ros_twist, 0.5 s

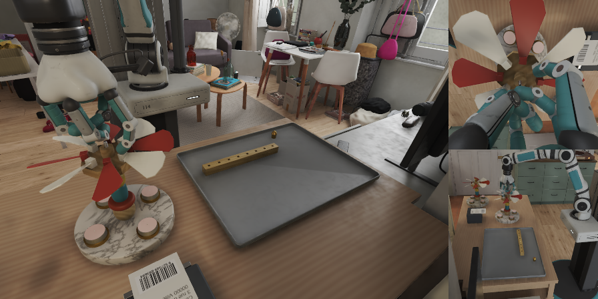R 566 -244 209, 4 2 -100, 54 -84 0, 25, tips 0 29 98, 36 -12 145, 5 -15 115, -4 -17 113, -35 -11 144. Base. Camera 959 -258 431, -68 47 -56, 55 83 3

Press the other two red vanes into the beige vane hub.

twist: {linear: {x: 0.005, y: -0.002, z: 0.047}, angular: {x: -0.02, y: 0.03, z: 0.00}}
gripper: {position: 0.031}
thumb: {thumb_x: 0.000, thumb_y: 0.000, thumb_z: 0.000}
index: {index_x: 0.003, index_y: 0.000, index_z: 0.005}
middle: {middle_x: 0.000, middle_y: 0.000, middle_z: 0.000}
ring: {ring_x: 0.000, ring_y: 0.000, ring_z: 0.000}
little: {little_x: -0.007, little_y: -0.004, little_z: 0.005}
cmd_vel: {linear: {x: 0.000, y: 0.000}, angular: {z: 0.000}}
